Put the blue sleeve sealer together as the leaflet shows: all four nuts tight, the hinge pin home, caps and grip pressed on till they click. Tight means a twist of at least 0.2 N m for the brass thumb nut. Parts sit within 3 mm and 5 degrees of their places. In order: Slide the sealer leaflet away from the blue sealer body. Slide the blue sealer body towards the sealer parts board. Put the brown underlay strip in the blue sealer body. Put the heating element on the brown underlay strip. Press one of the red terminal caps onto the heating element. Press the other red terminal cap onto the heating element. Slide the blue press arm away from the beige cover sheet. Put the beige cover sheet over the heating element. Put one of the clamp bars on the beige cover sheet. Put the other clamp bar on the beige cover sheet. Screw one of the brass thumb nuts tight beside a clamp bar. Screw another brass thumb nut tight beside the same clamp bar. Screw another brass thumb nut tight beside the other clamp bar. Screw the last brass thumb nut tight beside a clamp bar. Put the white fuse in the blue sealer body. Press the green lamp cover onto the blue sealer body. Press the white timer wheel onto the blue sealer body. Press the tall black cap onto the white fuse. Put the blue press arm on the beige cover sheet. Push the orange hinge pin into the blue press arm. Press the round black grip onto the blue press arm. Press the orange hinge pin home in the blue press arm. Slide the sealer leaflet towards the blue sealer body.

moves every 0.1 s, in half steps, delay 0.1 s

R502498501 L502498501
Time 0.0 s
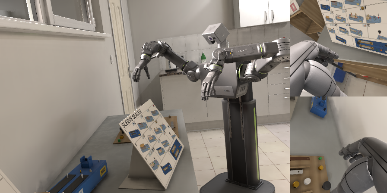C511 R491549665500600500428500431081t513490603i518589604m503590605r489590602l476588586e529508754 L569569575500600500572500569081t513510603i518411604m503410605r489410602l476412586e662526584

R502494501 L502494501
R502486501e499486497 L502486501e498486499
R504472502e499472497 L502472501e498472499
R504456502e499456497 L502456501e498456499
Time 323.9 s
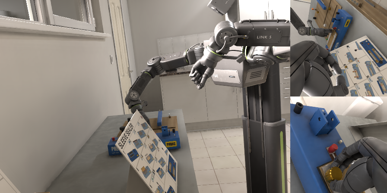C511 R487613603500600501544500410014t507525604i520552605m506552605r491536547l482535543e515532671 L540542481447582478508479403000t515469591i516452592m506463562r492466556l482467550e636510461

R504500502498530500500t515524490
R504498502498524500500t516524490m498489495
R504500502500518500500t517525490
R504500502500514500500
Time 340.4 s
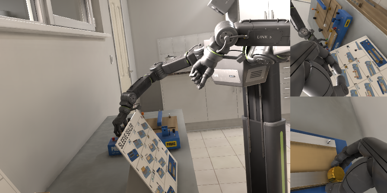C511 R455613604501600501440502420028t511518604i521557606m505559605r492536547l482535542e517541671 L540542480447582478508479403000t515469591i516452592m506463562r492466556l482467550e636509461

R502496498498382500500t501506500m500496500
R504496498496400500500t501506500i499498500m500496501
R504498498496478500500t501503500m500496500e490502481
R502498500500558500500t501500500m500495500
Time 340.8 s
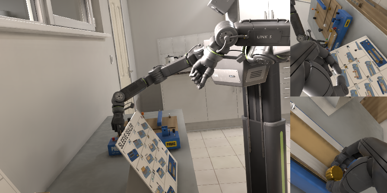C511 R455613604500600500500500400021t512522605i520554606m505556605r492534555l482532550e514546661 L540542481447582478508479403000t515469591i516452592m506463562r492466556l482467550e636509461

R502498504502602500500t501506499i500496499m500498499
R504498504500606500500t501511497i500493498m500497498r500500498l500501499
R504498502498602502500t502517495i499491497m499495497l500500498
R504498500498598502500i498490497m499493497r500500497l501500498
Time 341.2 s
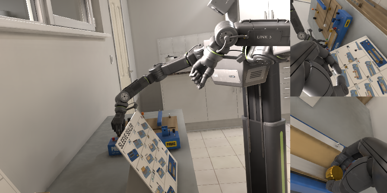C511 R455613604501600501460502408019t512523605i520554606m506555605r492534555l482532550e516542668 L541542481447582478508479403000t515469591i516452592m506463562r492466556l482467550e636509461

R504496498498596502500m499492497l501500498
R502496498498604502500t503514496m500492497r500500498l501500498
R500496500498618502500r500500498l500500498
R500496500498632504500r500500498l500500498
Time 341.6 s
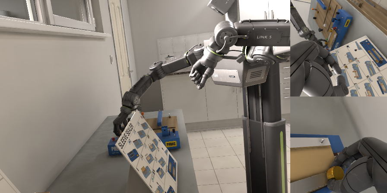C511 R455613604502600501416502446017t511524604i520553606m505555605r492534552l483533547e517540671 L540542480447582478508479403000t515469591i516452592m506463562r492466556l482467550e636509461

R500496500500638504500
R502496500500590504500t502507499i499495499m500496499
R502496500502502502500t500501500i500501500m499500500r500500501l500500501
R502496500502420502500t500499500i500502500m500501500
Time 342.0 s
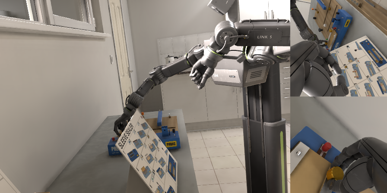C511 R455613604500600499402501517017t511524604i520553606m505554605r492534550l483533546e515547664 L540542480447582478508479403000t515469591i516452592m506463562r492466556l482467550e636509461

R502498502500376500500t501499500i500503500m500502500e514462551
R502498504500370500500t500499500i500503500m500503500
R500498504498380500500t500498500i500503500m500503500e498454520
R500498502498394500500i500502500
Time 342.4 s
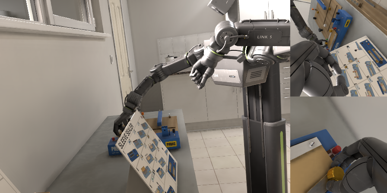C511 R455613604501600501408502462022t512522605i520556606m505557605r492533551l482533547e517542670 L541542481447582478508479403000t515469591i516452592m506463562r492466556l482467550e636510461

R498496502498400502500m500502500
R498496500498402502500
R498496500496400502500t501504500i500497500m501500501r500500504l500500503
R502498498496390500500t501507500i500494500m501496501
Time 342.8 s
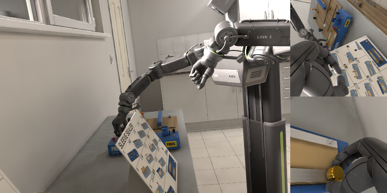C511 R455613604500600502447502415026t512520605i520558606m505559605r492533551l482533547e516539670 L540542480447582478508479403000t515469591i516452592m506463562r492466556l482467550e636509461

R502496498496382498500i500494500
R504496498496440500500t500501500i500498500m500494500
R502498498498524500500t500504499i499496499m500498499e504490516
R502498500502588500500t499512497i499495498m500497498r499500499l500500499
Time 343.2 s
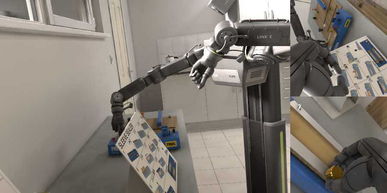C511 R455613604500600500505500400020t513522605i520554606m506555606r492533555l482533550e513545660 L540542481447582478508479403000t515469591i516452592m506463562r492466556l482467550e636509461

R502498504500606500500t500518495i499493498m500496498r500500497l500500498
R504498502498602502500t501519494i499492497m499494497l501500498
R502498500498596500500l501500498
R504498498498592500500t503516495i498491497r500500498l501500498
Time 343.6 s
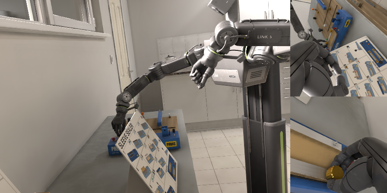C511 R455613604500600501452501412017t511525605i521554606m505555605r492533553l482533548e516539669 L541542481447582478508479403000t515469591i516452592m506463562r492466556l482467550e636509461

R502498498498594500500m500494498r500500498
R502496498498608502500t505515495r500500498l500500498
R500496500498624502500
R500496500500636502500t506515495r500500498l500500498
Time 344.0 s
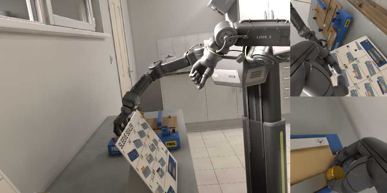C511 R455613604501600500412501452016t510525604i521554605m505554605r492533551l483533546e516538671 L540542481447582478508479403000t515469591i516452592m506463562r492466556l482467550e636509461

R500496500500630502500t504512496i498493498m500495498
R500496500502558502500t501505499i499497499m500498499r500500499l501500500
R500496500502468502500t499500500i500501500m500501500r500500501l500500501e506490515
R502496500502398500500i500502500m500502500
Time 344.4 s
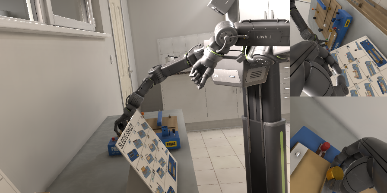C511 R455613604500600499402501519017t510524604i520553605m505554605r492533549l483533544e514545663 L540542480447582478508479403000t515469591i516452592m506463562r492466556l482467550e636509461

R504498502500370500500t500499500i500503500m500503500
R502500504500376500500i500503500m500503500e505460530
R500498504498390500500t500498499i501504500m500503500
R498498502498404500500t500497500m500503500
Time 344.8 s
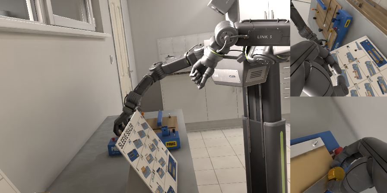C511 R455613604501600501411501455022t510522605i520556605m504557605r492533550l482533545e517539671 L541542481447582478508479403000t515469591i516452592m506463562r492466556l482467550e636509461

R496496502498410500500i500502500m500502500
R496496502498410500500t501499500m501500500r500500502l500500501
R500496500498406500500t502503500i499498500r499501505l500500505
R502498500496394500500t502506500i499495500m501496500
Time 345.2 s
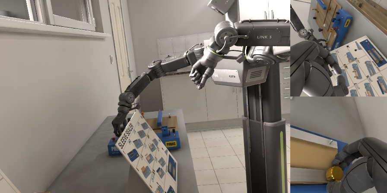C511 R455613604500600502448502414027t510519605i521559605m505560605r492533551l482533546e515537669 L540542480447582478508479403000t515469591i516452592m506463562r492466556l482467550e636509461

R504498498496382500500i499495500m500496500
R504496498496404500500t501505500i500495500m500496500r500500501
R506496497498442500500t500499500i500499500m500496501
Rm500496501
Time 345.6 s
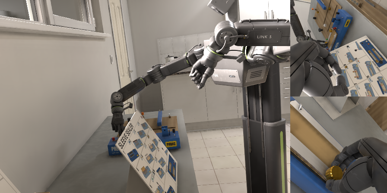C511 R455613604500600500509500400020t513522605i520555606m505556605r491534555l482533550e512544658 L540542481447582478508479403000t515469591i516452592m506463562r492466556l482467550e636509461

Rt499505499i499498500m500500499
Rt500512497i499495498m500498498r500500499l500500499
R502500500500502500500t500513497i499494498r500500497l500500498
R500498500500510500500t500510498i500496499l501500498
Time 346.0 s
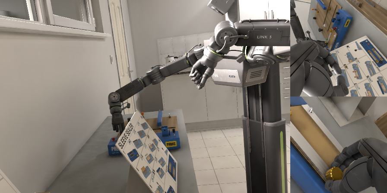C511 R455612604500600499519499402019t514522605i520553605m505554605r492534555l482533550e511545656 L540542481447582478508479403000t515469591i516452592m506463562r492466556l482467550e636509461

R500498500500524500500t500511497i500496499m500497499l501500498
R500498500502556500500t500512497i499495499m499496499r500500498l501500498
R500500500502592500500t500514496i499494498r500500498e524474570
R500498502500606500500t500515496m499495498r500500498l500500498
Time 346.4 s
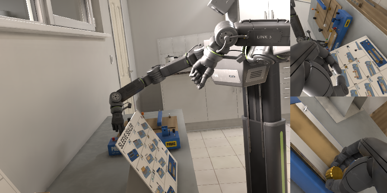C511 R455613604500600500505500400018t514523605i520553605m506554605r492534552l483533548e513544660 L540542481447582478508479403000t515469591i516452592m506463562r492466556l482467550e636509461

R502498502498604502500t500516495i499493498m500495498r500500498l500500498
R502498500498594500500r500500498
R502500500498590500500i498492498m500494498r500500498l500500498
R502500500496592500500r500501498l500501498
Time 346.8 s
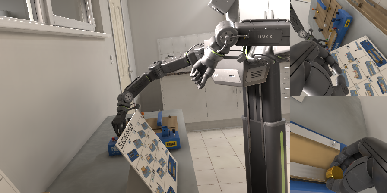C511 R455613604500600502447501415017t513524605i521553605m505554605r492534550l482533545e516538670 L541542480447582478509479403000t515469591i516452592m506463562r492466556l482467550e636509461

R502498500498596500500
R500498500498608502500
R500498502500620502500t504515496r500501499l500501499
R500498502500630502500e480534446
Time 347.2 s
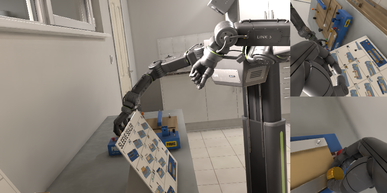C511 R455613604501600500410501457017t511524604i520552605m505555605r492534548l482534544e516538670 L540542481447582478508479403000t515469591i516452592m506463562r492466556l482467550e636509461

R500498502500620502500t503512497i499494498m500495498
R500498502500544502500t500504499i500498499m500498499
R500498502502458502500t499500500i500501500m500501500r500499501l500499501
R502498502502392500500t500499500i500502500m500502500
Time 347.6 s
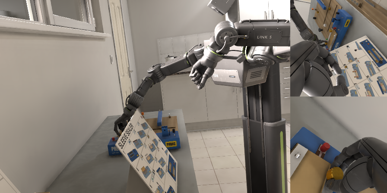C511 R455613604500600499402500519017t512523605i520552605m505554605r492535547l482535543e514543663 L540542480447582478508479403000t515469591i516452592m506463562r492466556l482467550e636509461

R504500504502370498500t499499499i500503500m500503500e515466545
R502500504500378500500t499498499i500503500m500503500e503456526
R500498502498394500500t499497500i500503500m500503500
R498496502498408502500t500498500
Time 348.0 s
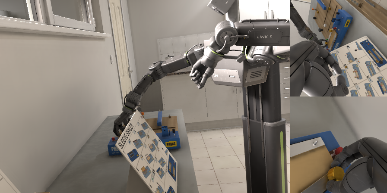C511 R455613604501600501411502454023t511522604i520556605m505558605r492534548l482534544e516538670 L541542481447582478508479403000t515469591i516452592m506463562r492466556l482467550e636509461

R496496502498412500500i500501500
R496496502498412500500i500501500
R500496500498410500500t501502500i500499500r500500507l501499505e497550472
R502496498496398500500t501505500i500495500m500496500l501499506
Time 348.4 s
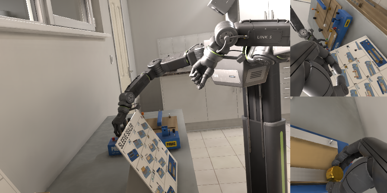C511 R455613604501600502448502414026t511520604i520558605m505559605r492534548l482534544e515536669 L540542480447582478508479403000t515469591i516452592m506463562r492466556l482467550e636509461

R504498500498384500500
R504498500496434500500t501504500i500495500m500496500
R502498498498518500500t500499500i499500500m500496500
R502500502502584500500m500496501e519474556
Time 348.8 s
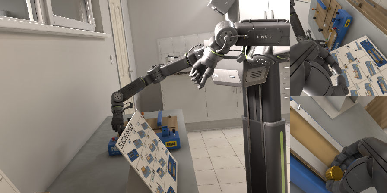C511 R455612604500600500504500400021t513521605i520554606m505556605r492534555l482532550e513544660 L540542481447582478508479403000t515469591i516452592m506463562r492466556l482467550e636509461

R502498504502604500500t500503499i499498499m501500500
R504498502498602502500t501509498i500494499m500499499r500500499
R504498500498596502500t501514497i499491498m500496497r500500497l500500498
R504498500498592502500t501515496i499490497m500494497
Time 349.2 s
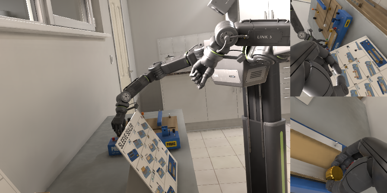C511 R455613604501600502454502411020t513523604i520555606m505555605r492534555l482533550e515539669 L541542481447582478508479403000t515469591i516452592m506463562r492466556l482467550e636509461

R504498498498590500500t503514496l501500498
R502498500498600502500t504514496i498490497m500494498r500500498l501500498
R500498500498618502500t506514496r499500498
R500496500500632504500r499500498l500500498
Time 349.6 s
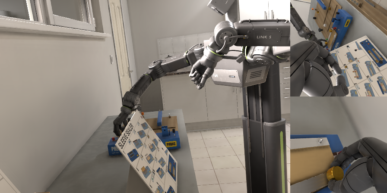C511 R455613604502600500414502449017t510524604i520553605m506554605r492534552l483533547e516538671 L540542481447582478508479403000t515469591i516452592m506463562r492466556l482467550e636509461

R500496500500636504500t505513496i499491497m499495498r500500498
R502496500502574504500t502506499i499496499m500498499r500500499e485520457
R500498498502484502500t499500500i500501500m500501500r501500501l500500501
R502498500502406500500t499499500m501502500
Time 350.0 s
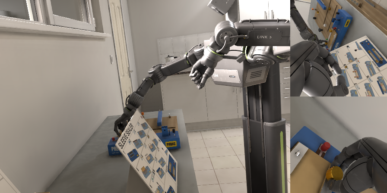C511 R455613604500600499402501519017t511524604i520553606m505554605r492534550l482533545e514544663 L540542480447582478508479403000t515469591i516452592m506463562r492466556l482467550e636509461

R504498502500372500500t500499500i500502500m500502500r500500501e516462551
R504498502500374500500t500499500i500503500m500502500
R500496502498390502500t500498500i500503500m500502500
R498496502498404502500t500499500
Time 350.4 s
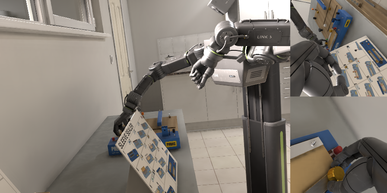C511 R455613604501600501409502459022t510522604i520556606m505557605r492534551l482533547e516539670 L541542481447582478508479403000t515469591i516452592m506463562r492466556l482467550e636509461

R496496502498410502500
R498496502498410502500i500502500r500500501
R498496500498408500500t501499500r500500502l500500501
R502498498498398500500t502505500i500493499m500496500r500500504l500500503
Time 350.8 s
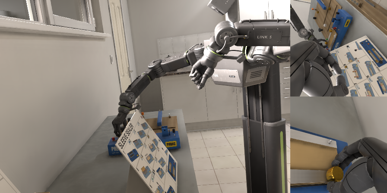C511 R455613604500600501445501417025t510521604i520558606m505558605r492534551l482533547e515537670 L540542480447582478508479403000t515469591i516452592m506463562r492466556l482467550e636509461

R502498498498382500500i500493499l500500503
R504498498496394500500m500496500
R506496497496430500500t501499500i499500500m500496500
Rt500505499i499498500m500499500
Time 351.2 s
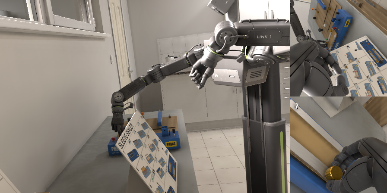C511 R455613604500600500506500400020t512523605i521555605m505555605r492534555l482533550e512544659 L540542481447582478508479403000t515469591i516452592m506463562r492466556l482467550e636509461

Rt500511497i499496499m500498499r500500498l500501499
R502498502t501516496i499493498m500497498l501500498
Rt500512497i500495499r500500497
Rt501512497l501500498
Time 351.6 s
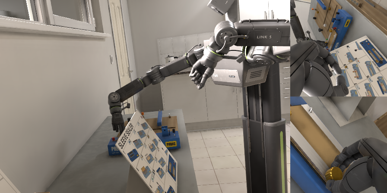C511 R455612604500600499519499402018t512523605i520554605m505554605r492534554l482533549e511545656 L540542481447582478508479403000t515469591i516452592m506463562r492466556l482467550e636509461

R502498500500506500500r500500498l500500498
R502498500500518500500t500513497i499494498r500500498l500500498
R502498500500546500500t500514496m500496499r500500498l500500498
R502500502502582500500t501515495i498493497r500500498
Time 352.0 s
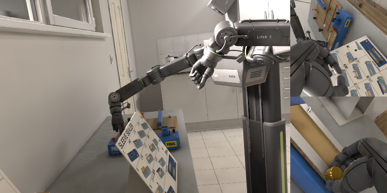C511 R455612604500600499515499401018t513523605i520554606m506553604r492534551l482533546e512545657 L540542481447582478508479403000t515469591i516452592m506463562r492466556l482467550e636509461

R502498502502604500500i498493498r500500498l500501498
R502498502500606500500m499496498r499500498
R502498500498598500500r499501498
R504498500496594500500
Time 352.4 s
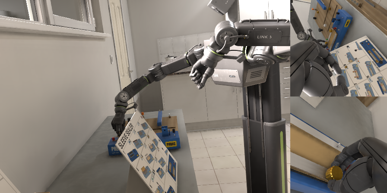C511 R455613604500600502463502407017t511524604i520554605m505553605r492534549l482534544e515541668 L541542481447582478508479403000t515469591i516452592m506463562r492466556l482467550e636509461

R504498500496594500500
R504498498498598500500t504514496r500501499l500501499
R502498500500610502500
R500498500500622502500
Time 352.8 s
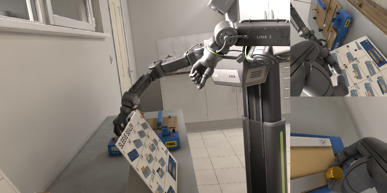C511 R455613604501600500419501441017t510525604i520554605m505554604r491535548l482534544e517538671 L540542481447582478508479403000t515469591i516452592m506463562r492466556l482467550e636509461

R500498500500632502500
R500496500500624502500t504511497i499493498m500496499r500501500e476534432
R500498500502554502500t501504499i500497499m500499499
R500498500502464502500t499500500i500501500m500501500r500499500
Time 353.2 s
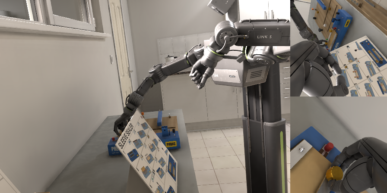C511 R455613604501600499401501510017t510524604i520554605m505554604r492535547l482535543e515544665 L541542481447582478508479403000t515469591i516452592m506463562r492466556l482467550e636509461

R502498500502396500500t500499500i500502500m500502500r500499500
R504498502500370500500t501499500i500503500m500502500e513464547
R502498504500376500500t500499500i500503500m500502500
R500498504498392500500t500498500m500502500e495460511
